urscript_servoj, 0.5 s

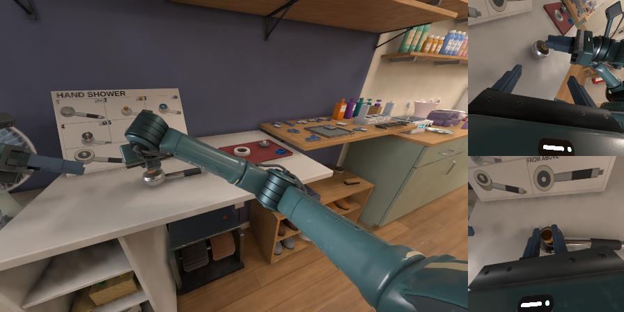R joints 79 3 -58 85 -146 88 48, 597 69 75, 73 21 -65, 28 -96 0, 23. L joints 66 45 -30 79 -68 87 -14, 546 213 111, 18 -86 -48, -78 -42 47, 92. Torso joints 247. Base. Head -20 26. Camera 115 -31 305, 84 -31 -45, -34 -94 0
servoj([1.3711, 0.0446, -1.0205, 1.4752, -2.5558, 1.5377, 0.8379]) # right
rq_move(202) # right
servoj([1.1490, 0.7846, -0.5214, 1.3843, -1.1933, 1.5255, -0.2462]) # left
rq_move(42) # left
set_torso([0.247])
set_base([0.000, 0.000, 0.0000])
set_head([-0.3493, 0.4623])

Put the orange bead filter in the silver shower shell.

servoj([1.3285, 0.0653, -1.0444, 1.4980, -2.5802, 1.5080, 0.8524]) # right
rq_move(221) # right
set_head([-0.3475, 0.4626])
